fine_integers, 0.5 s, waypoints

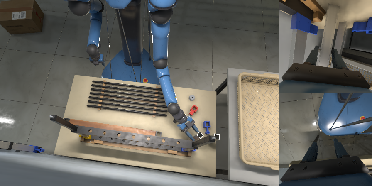R 140 -210 632, -7 0 -100, -8 100 1, 54. L 611 523 734, 61 71 -34, -76 65 0, 46. Base. Camera 820 217 2010, -33 -6 -94, -13 99 -2
14035,-20955,63192,1257,-30719,-37,5388,61075,52262,73419,-8232,17837,5695,4561,0,0,0

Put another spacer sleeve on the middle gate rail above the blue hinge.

14023,-20963,63189,1258,-30719,-40,5388,61053,52227,73448,-8234,17841,5693,2137,6,-85,-2
